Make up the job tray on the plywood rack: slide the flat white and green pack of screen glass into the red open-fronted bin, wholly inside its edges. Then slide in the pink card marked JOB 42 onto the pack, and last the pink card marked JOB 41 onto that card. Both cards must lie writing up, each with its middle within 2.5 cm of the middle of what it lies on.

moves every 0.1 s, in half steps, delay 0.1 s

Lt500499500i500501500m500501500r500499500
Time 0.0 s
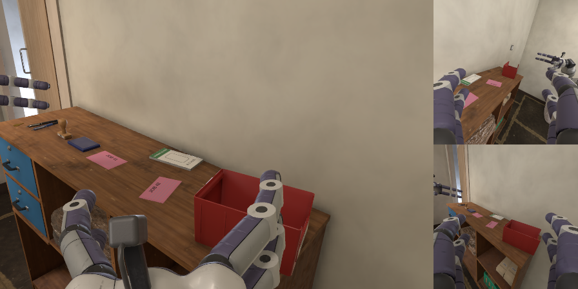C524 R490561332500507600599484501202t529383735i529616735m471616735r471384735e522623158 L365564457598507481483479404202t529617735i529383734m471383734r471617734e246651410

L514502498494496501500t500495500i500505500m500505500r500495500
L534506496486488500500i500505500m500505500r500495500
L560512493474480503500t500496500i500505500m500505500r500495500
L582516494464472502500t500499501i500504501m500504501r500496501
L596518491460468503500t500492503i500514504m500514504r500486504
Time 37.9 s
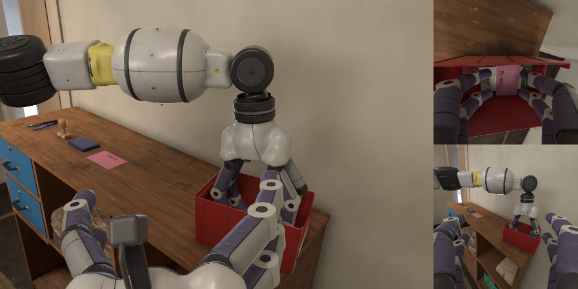C524 R490561332500507600599484501202t529383735i529616735m471616735r471384735e522624158 L529609401513599494589486458071t529548734i529451734m471452734r471549735e400536414

L490408500519500493500
L486406500522500488500
L486414500520500488500e462430503
L490434500517502491500
L496464501509502494500
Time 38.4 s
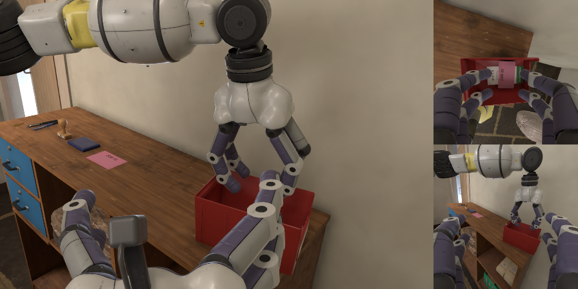C524 R490560332500507600599484502202t529383735i529616735m471616735r471384735e522623158 L527587402519598510589487456072t529548734i529451734m471452734r471548734e394518413

L498490502
hold
hold
L500500498
hold
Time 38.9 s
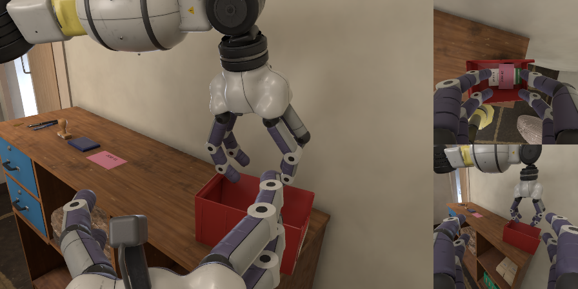C524 R490561332500507600599484501202t529383735i529616735m471616735r471384735e522623158 L526580402523596516588487454072t529548734i529451734m471452734r471548734e392515413

L486500511500494498500t500498499i500504499m500503499r500497499
L459498532499486494500t500497499i500505499m500504499r500496499
L434496550496482489500t500499498i500501498m500500498r500500498
L416496566495476485500
L412498566493474485500
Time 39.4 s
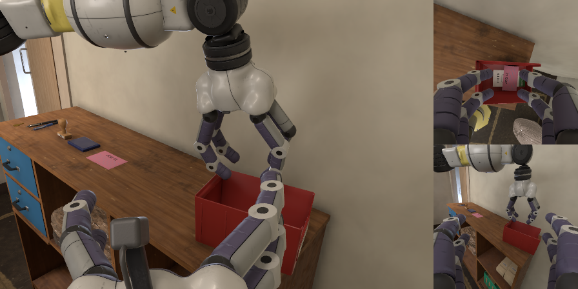C524 R490561332499507600599484502202t529383735i529616735m471616735r471384735e522623158 L518580408526595518591482462066t529546732i529455733m471455733r471545733e382513421

L412498566494474487500
L410498567494474489500i500499500e395496559
L409496569494474489500e393496551
L409496569494474489500e395504547
L412500566492474491500e402512542
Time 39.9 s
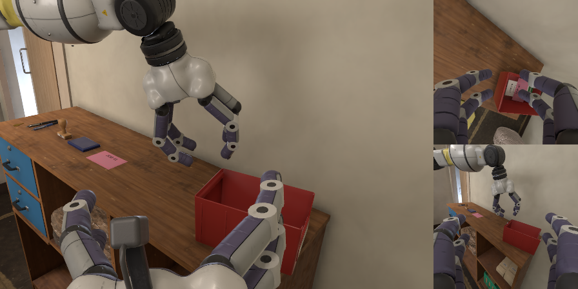C524 R490560332499507600599484502202t529383735i529616735m471616735r471384735e522623157 L494579426536590523593466487068t529547731i529453732m471453732r471547732e351511440

L413504568492472491500e405514535
L413508568493472493500e410516530
L414512566493474497500e417518525
L414516566494472499500e422518520
L414522566492472499500e428520517
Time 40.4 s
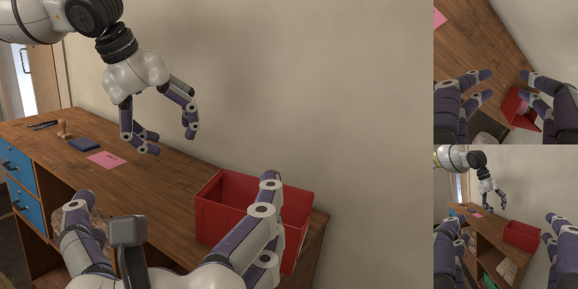C524 R490560332499507600599484502202t529383735i529616735m471616735r471384735e522623158 L470580445540588527589456513069t529547731i529453732m471453732r471548732e323516450

L416524566490472502500
L418526567491472504500
L420532565491472506500
L422534563489472506500e452522506
L418536565489470506500e454520504
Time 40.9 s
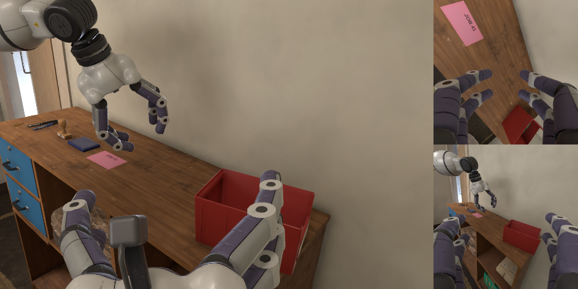C524 R490561332500507600599484502202t529383735i529616735m471616735r471384735e522623158 L447587462533590529582457539069t529547731i529453732m471453732r471548732e303524455

L420534565489472508500e454522504
L422534565491472506500e458524503
L420536565491472506500e456524502
L418536565489472506500e458524501
L425530560491474506500e464522500
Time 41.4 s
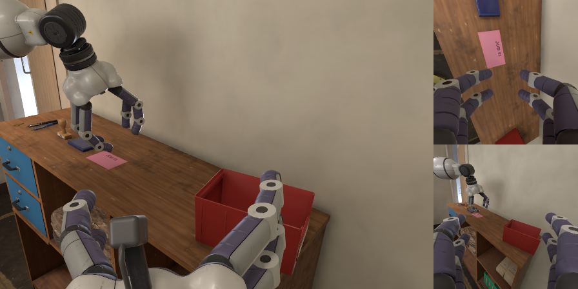C524 R490561332500507600599484502202t529383735i529616735m471616735r471384735e522623158 L424597480523594526569466564069t529547731i529453732m471453732r471548732e288531456

L438528550493478505500e474520501
L459520534495486505500e488510500
L479508518499492504500
L493502507
hold
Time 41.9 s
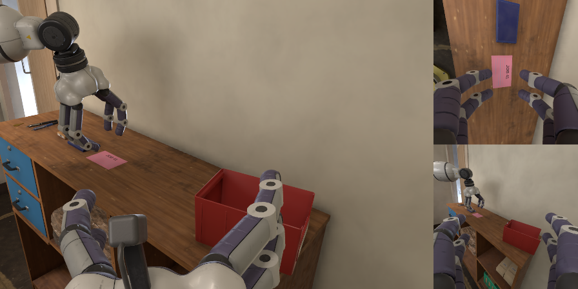C524 R490560332500507600599484501202t529383735i529616735m471616735r471384735e522623158 L410604491516596522558473577069t529547731i529453732m471453732r471548732e280536456

hold
hold
hold
L503518504491500506500
L504538509482500511500
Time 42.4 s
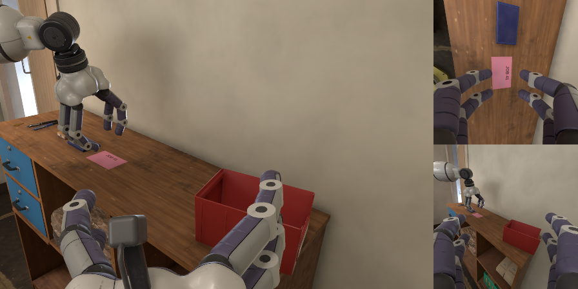C524 R490561332500507600599484501202t529383735i529616735m471616735r471384735e522623158 L409603491515596523558472577069t529547731i529453732m471453732r471548732e281536456

L507556517476500516500
L505560517475500519500
L504554513480500514500
L506548509487500508500
L501536504495500505500
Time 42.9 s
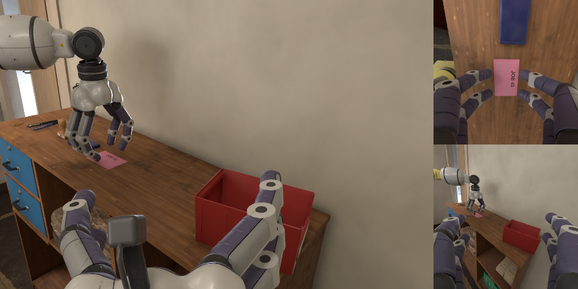C524 R490561332500507600599484501202t529383735i529616735m471616735r471384735e522623158 L410617494502600502560497580069t529547731i529453732m471453732r471548732e296537458

L498526500e500502500
L500516500
hold
hold
Lr500500501
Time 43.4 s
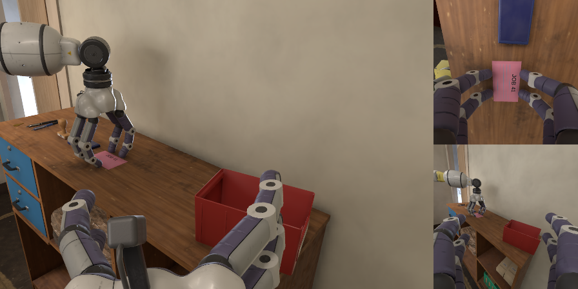C524 R490560332500507600599484501202t529383735i529616735m471616735r471384735e522623158 L410622494500600500560500580068t529547731i529453731m471453731r471547731e298538459

Lt500497493i500505490m500505490r500495490
L500516500t500495490
L500518500t500496491i500504490m500504490r500496490
L500514498t500497496i500500501m500500501r500500501
L498514498t500498501i500502501m500503501r500498501
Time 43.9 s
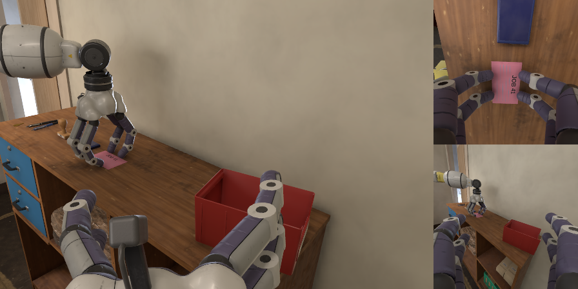C524 R490561332500507600599484501202t529383735i529616735m471616735r471384735e522623158 L410624494500600500560500580059t529543723i529458722m471458722r471542722e298539459

L498514498r500497501
Lm500502500
Lt500499500i500502499m500502499r500498499
Lt500498499i500502498m500503498r500498498
L498508500
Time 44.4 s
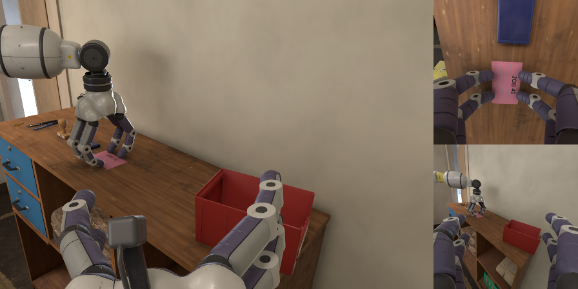C524 R490560332500507600599484501202t529383735i529616735m471616735r471384735e522623158 L410625494500600501561499580056t529542722i529460722m471459722r471540722e298539459

L498498500t500498498i500501498m500502498r500497497
L498488498
L500476498
L500462500
L500460500
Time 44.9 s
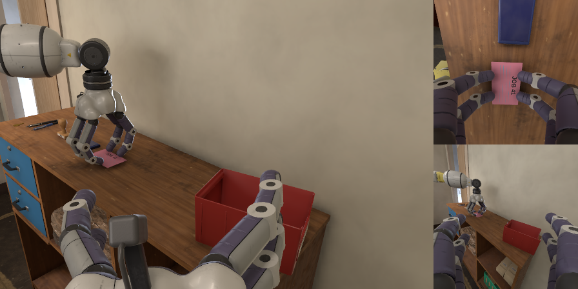C524 R490560332500507600599484501202t529383735i529616735m471616735r471384735e522623158 L410623494500600500560500580054t529540720i529460720m471459720r471541720e298539459

L500476500i500502498
hold
hold
L500500500
L504496497
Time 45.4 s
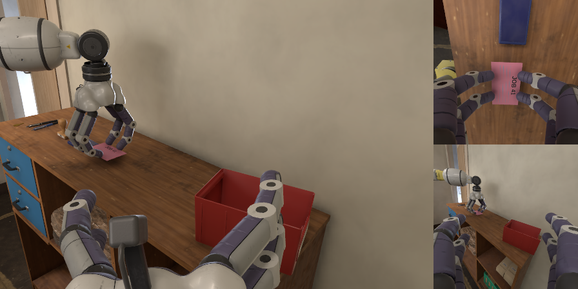C524 R490561332500507600599484501202t529383735i529616735m471616735r471384735e522623158 L410617494500600500560500580054t529540719i529460719m471459719r471541720e298537458

L521484482501490494500
L542470464502480487500e495482495
L558456449503474483500
L567448441505472481500
L568450439503470481500
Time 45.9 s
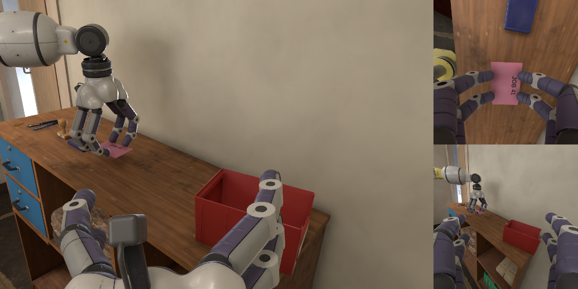C524 R490560332500507600599484501202t529383735i529616735m471616735r471384735e522623158 L417613489506600501552496585054t529540719i529460719m471459719r471541720e298534458

L568450439502470479500
L569452441502470477500e507474493
L568450439500470478500
L568450439500470480500
L570450439502470477500
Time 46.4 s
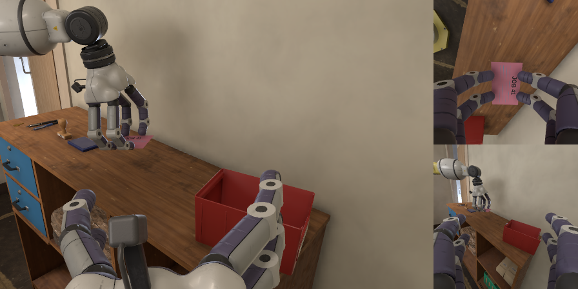C524 R490560332500507600599484501202t529383735i529616735m471616735r471384735e522623158 L438597472524597511519484597054t529540719i529460719m471459719r471541720e301527456

L570454439502472479500
L572454438500470480500e538462485
L574460438499470482500
L576466436499470482500
L576474436497470484500
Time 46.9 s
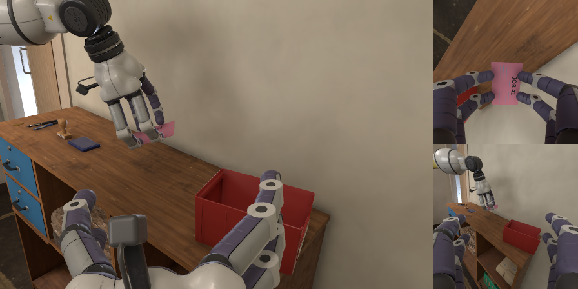C524 R490560332500507600599484501202t529383735i529616735m471616735r471384735e522624158 L459584455535591522485482597054t529540719i529460719m471459719r471541720e313517452

L580478433495468485500e576462472
L583484430492468487500e584462467
L583488432490470490500e589470464
L584498434490470492500e595478461
L584504434488470492500e594482457
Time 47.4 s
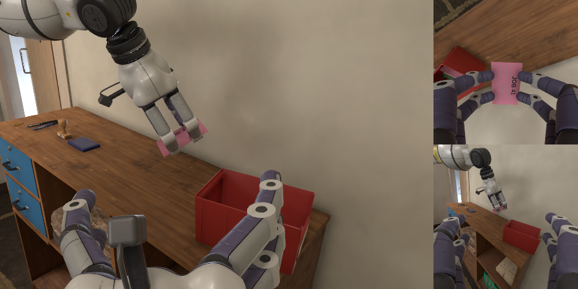C524 R490560332500507600599484501202t529383735i529616735m471616735r471384735e522623158 L479579439537588529457489589054t529540719i529460719m471459719r471541720e336507444

L583506430486468492500
L582506433486468492500
L584506434488470492500
L586506434488470492500
L583506432486470492500
